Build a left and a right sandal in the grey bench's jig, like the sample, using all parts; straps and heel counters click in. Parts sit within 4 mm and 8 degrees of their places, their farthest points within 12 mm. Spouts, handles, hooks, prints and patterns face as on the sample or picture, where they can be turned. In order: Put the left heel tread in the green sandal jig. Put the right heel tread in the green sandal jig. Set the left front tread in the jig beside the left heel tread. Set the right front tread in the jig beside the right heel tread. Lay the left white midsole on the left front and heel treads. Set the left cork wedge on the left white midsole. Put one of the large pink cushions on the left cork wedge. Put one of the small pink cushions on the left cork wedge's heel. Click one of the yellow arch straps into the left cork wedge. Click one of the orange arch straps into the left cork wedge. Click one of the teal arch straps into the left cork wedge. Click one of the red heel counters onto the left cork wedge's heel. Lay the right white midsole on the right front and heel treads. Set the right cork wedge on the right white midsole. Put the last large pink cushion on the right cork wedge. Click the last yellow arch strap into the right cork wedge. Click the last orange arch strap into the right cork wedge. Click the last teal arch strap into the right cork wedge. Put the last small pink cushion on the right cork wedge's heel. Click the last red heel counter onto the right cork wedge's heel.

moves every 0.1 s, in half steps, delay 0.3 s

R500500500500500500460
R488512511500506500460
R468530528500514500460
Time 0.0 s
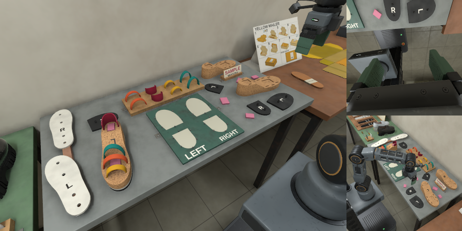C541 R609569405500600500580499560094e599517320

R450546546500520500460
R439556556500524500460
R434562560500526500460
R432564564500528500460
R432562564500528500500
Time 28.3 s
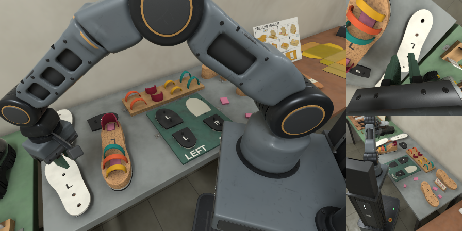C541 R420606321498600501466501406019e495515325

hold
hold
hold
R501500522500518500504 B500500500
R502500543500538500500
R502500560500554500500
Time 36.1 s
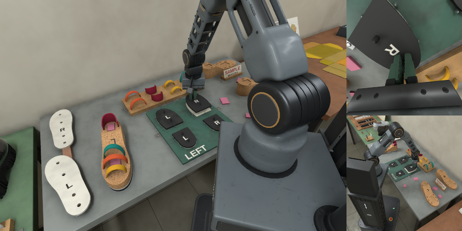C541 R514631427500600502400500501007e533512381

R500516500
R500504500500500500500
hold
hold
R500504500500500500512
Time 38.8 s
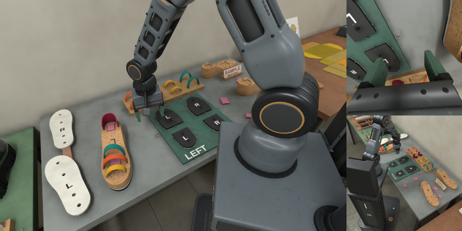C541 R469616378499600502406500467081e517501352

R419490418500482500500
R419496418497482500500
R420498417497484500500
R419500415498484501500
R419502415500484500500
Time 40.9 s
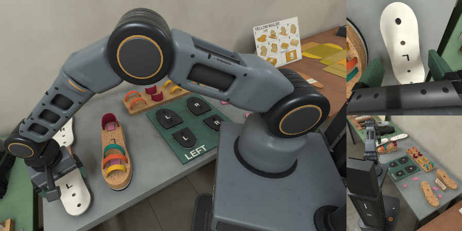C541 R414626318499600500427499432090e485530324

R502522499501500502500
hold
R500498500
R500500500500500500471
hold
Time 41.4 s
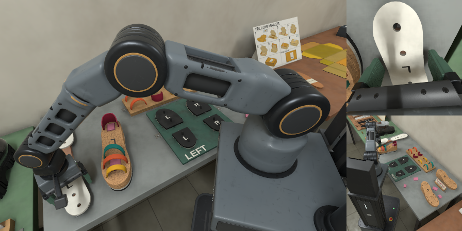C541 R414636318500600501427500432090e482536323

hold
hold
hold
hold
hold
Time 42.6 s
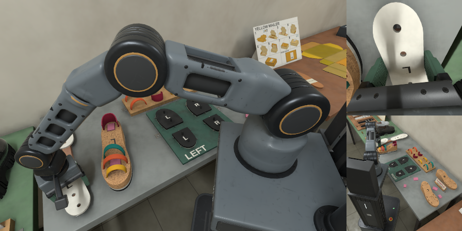C541 R414636318499600501427500432074e482536323

R563416543
R568420547502504499500
R573432551500504497500
R580446556500506497500
R586470561500506500500
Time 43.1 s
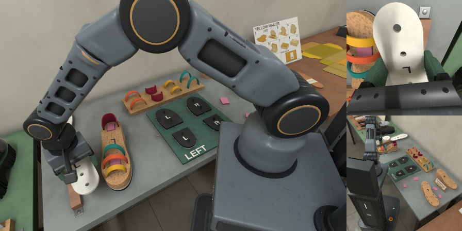C541 R426618326498600501425499434074e494516328

R591488565500506500500
R593498564
R593500564502506499500
R593502564502506499500
R593504564502506499500
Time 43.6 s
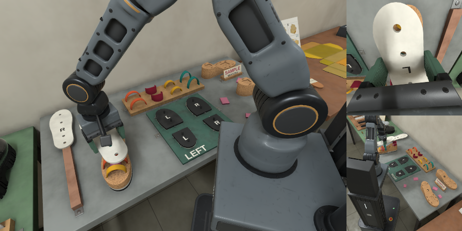C541 R447606342499600501422499438074e511501334

R589522562500506500500
R585542560500506500500
R580556556500504497500
R577560555500504497500
R577564555502506499500
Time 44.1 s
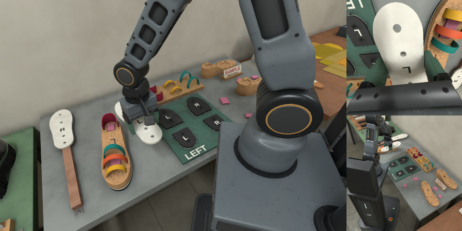C541 R471608359499600501419499442074e524494340

R575564552500506500500
R564554545500504500500
R551542537
R530524521
hold
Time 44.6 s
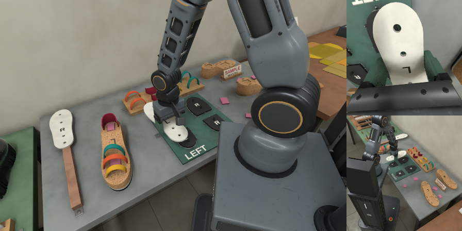C541 R491624374500600500416500445074e522498352

hold
hold
R500508503501504502500
R501516502501506502500
R500520500503504500500
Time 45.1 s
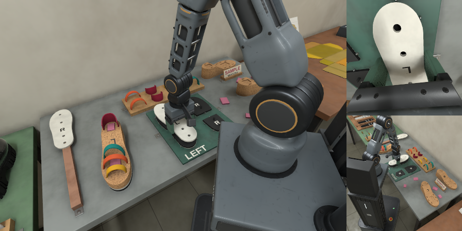C541 R498630379500600501416500446074e522501358

R500522500
R500522500
R500520500
R500512500
hold
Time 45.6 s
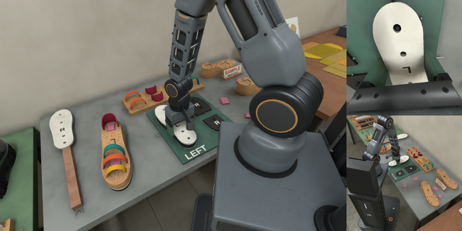C541 R498634379499600502414500448074e519504361

hold
hold
R500504500500500500512
hold
hold
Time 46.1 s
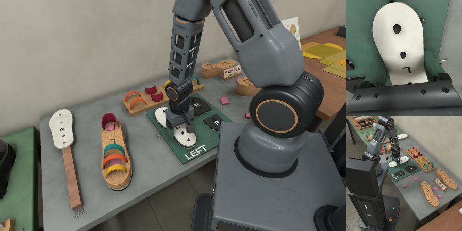C541 R498636379499600502414500448074e517505362

hold
hold
hold
hold
hold
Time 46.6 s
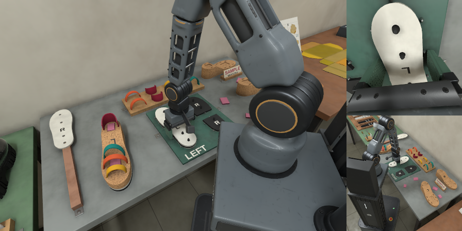C541 R498637379499600501414500448086e517506363

R504478502500502500500
R511460509500508500503
R538458529500520500500
R564468548500532500500
R578474560500540500500
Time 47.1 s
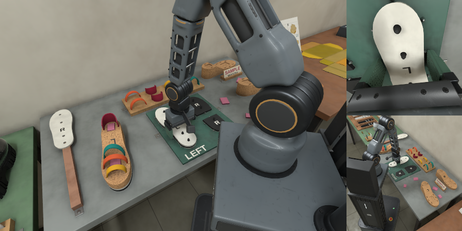C541 R498635379499600502414500449086e518505362

R584476562500544500500
R584480562500544500500
R584486565499544498500
R585488567499544498500
R586490564500544497500
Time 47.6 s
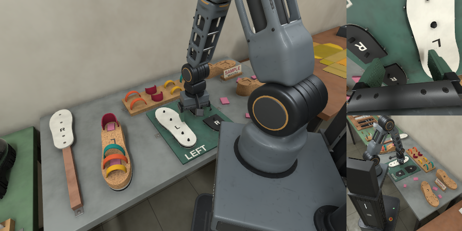C541 R514627391499600502403499476089e533499363

R586490564502544499500
R587490566502544499500
R587490566499544498500
R587490566499546498500
R585490567500546500500
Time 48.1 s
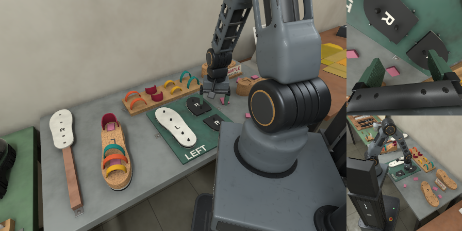C541 R536623409500600502401499516089e546499369

R585490567502544499500
R587488566502544499500
R584490562499544498500
R584492565499544498500
R585498567500544500500
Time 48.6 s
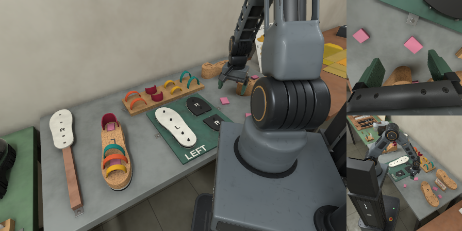C541 R559620427500600501416499554089e557502375

R584508565502544499500
R580516560502542499500
R566524551500536500500
R551524540500526500500
R527516520502514499500
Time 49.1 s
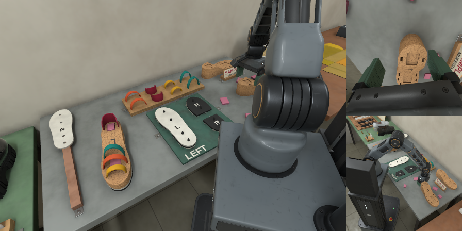C541 R581619444500600501445500583089e568511384

R509506506
hold
R498500501
R498502501
R498520501499500498500
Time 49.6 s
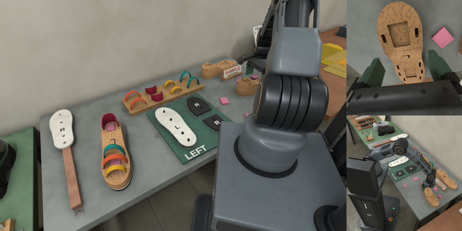C541 R592624453501600501463499593089e574520389

R497542502
R498552504
R500546500
R502528499
R500510500
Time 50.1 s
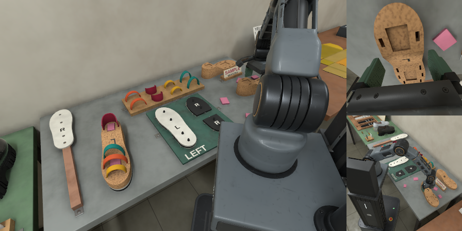C541 R592628453501600500463500593089e574522391

hold
R500498500500500500473
hold
hold
R500500500
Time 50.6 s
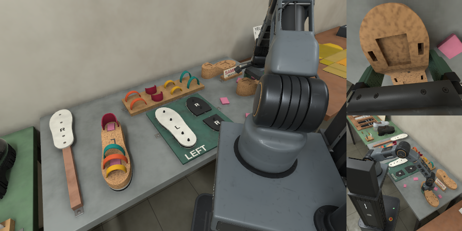C541 R592635453501600500463500593089e575526394

hold
hold
hold
hold
hold
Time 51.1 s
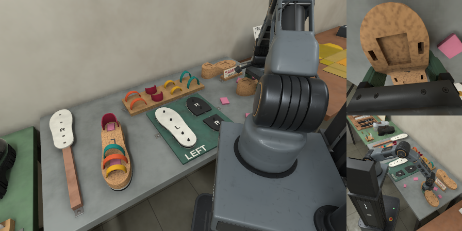C541 R592634453501600500463500593078e575526394

hold
R490480493500494500500
R477462482500488500500
R451454463500476500500
R426460445500462500500
R410468434500454500500
R410474429500454500500
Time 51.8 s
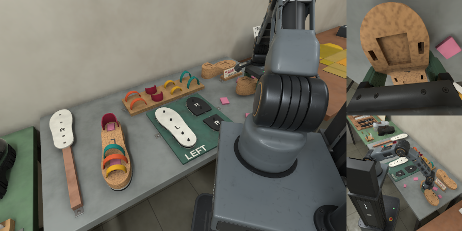C541 R590631451501600500459500591077e573523392

R410478429500454500500
R408478431498454501500
R409480432498454501500
R408480431500454500500
R407484429500454500500
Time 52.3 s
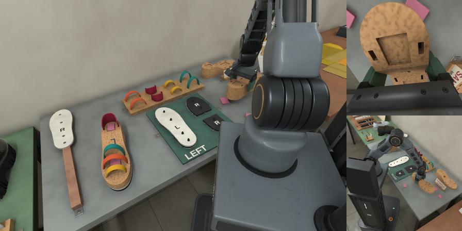C541 R566622433501600501424500565077e559505379

R410488429500454500500
R408494431498452501500
R408496431498454501500
R408498431500454500500
R407500429500454500500
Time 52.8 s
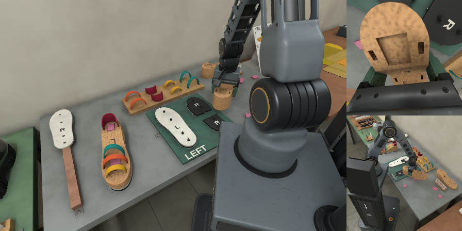C541 R542619414501600501404501528077e548497367

R408500431500454500500
R409500432498454501500
R407506429498452501500
R409512432500456500500
R422516443500462500500
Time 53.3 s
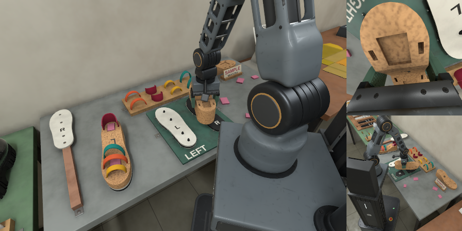C541 R520619397501600502401501490077e539495359

R440516457500470503500
R465510476500482503500
hold
R497498500
R500498500
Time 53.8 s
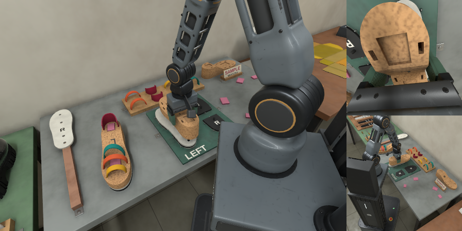C541 R500622380501600501411501454077e527496354

R500500500
R500508500500498500500
R500518500501494502500
R498524501
R500524500
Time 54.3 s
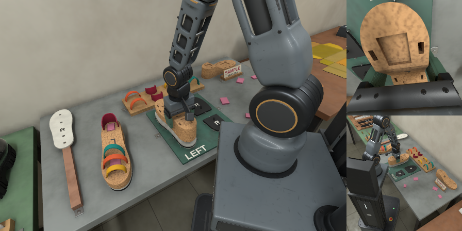C541 R498623379500600501413501451077e526497354

R500514500500500500500
hold
hold
R500502500498500501510
hold
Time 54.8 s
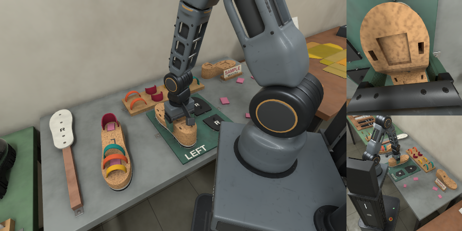C541 R498628379500600502414500449077e523500357

hold
hold
hold
hold
R500468500
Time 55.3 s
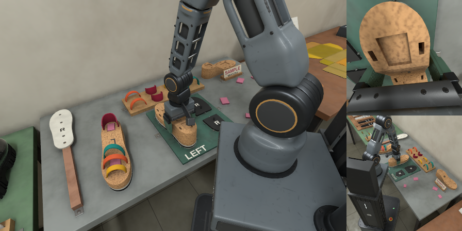C541 R498628379499600501414500449087e523500358

R502434503
R520422520500506500500
R540434542500514500462
R557460565500520500500
R569486576500524500500
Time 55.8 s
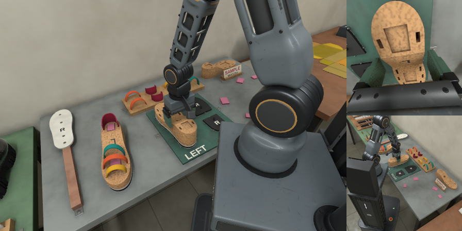C541 R499620380499600501414500449087e527496354

R574506582499524498500
R575512584500524497500
R574514582502526499500
R576514581502526499500
R575514584500526497500
